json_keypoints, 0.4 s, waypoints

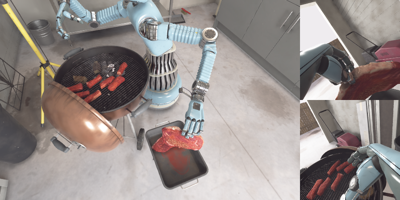R 583 31 885, -64 51 -57, 69 71 -15, 108, tips 16 23 126, 25 155 127, 7 155 127, -11 156 122, -28 156 103. L 191 758 674, 33 29 -90, -50 -75 -43, 4, tips 16 -83 124, 24 -104 129, 6 -103 128, -11 -96 122, -28 -100 106. Camera 472 1010 1383, -21 -56 -80, -94 34 1
{"right": {"points": [660.4, -30.2, 953.6, 538.9, -14.0, 894.7, 627.5, 76.4, 875.7], "thumb": [16.1, 22.8, 126.3], "index": [24.9, 155.2, 127.3], "middle": [6.5, 155.2, 127.3], "ring": [-11.4, 155.9, 122.4], "little": [-28.0, 155.9, 103.0]}, "left": {"points": [152.1, 722.3, 781.5, 185.1, 748.7, 668.5, 197.1, 766.6, 678.8], "thumb": [15.6, -82.9, 124.1], "index": [24.3, -103.7, 128.6], "middle": [6.0, -102.8, 128.1], "ring": [-11.1, -96.5, 122.4], "little": [-27.8, -100.1, 106.2]}}

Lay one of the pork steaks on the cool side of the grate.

{"right": {"points": [660.1, -30.8, 953.7, 538.6, -14.6, 894.8, 627.3, 75.8, 875.9], "index": [24.9, 155.3, 127.3], "middle": [6.6, 155.1, 127.3], "ring": [-11.4, 155.8, 122.5]}, "left": {"points": [170.1, 628.7, 899.5, 216.2, 645.5, 789.5, 230.6, 655.7, 799.0], "thumb": [17.8, -96.5, 117.3], "index": [22.6, -88.7, 123.2], "middle": [5.7, -95.6, 125.2], "ring": [-11.0, -95.0, 121.6], "little": [-27.8, -100.8, 106.1]}}
